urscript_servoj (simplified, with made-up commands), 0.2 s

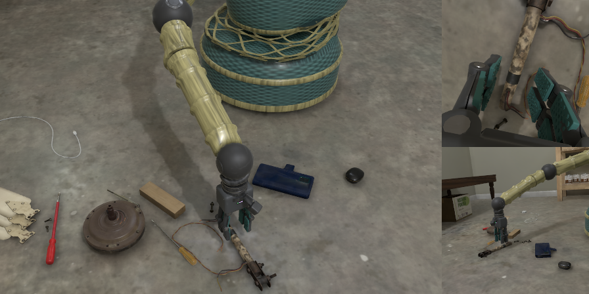R joints 75 -19 72 42 91 69 0, 775 373 64, 1 4 -100, 89 -45 0, 49. Torso joints 38. Camera 1393 781 1002, -60 -44 -66, -59 80 0
servoj([1.3152, -0.3267, 1.2485, 0.7323, 1.5873, 1.1956, -0.0062])
rq_move(143)
set_torso([0.038])

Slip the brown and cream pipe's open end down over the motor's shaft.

servoj([1.2778, -0.3510, 1.2368, 0.6703, 1.5790, 1.1759, -0.0327])
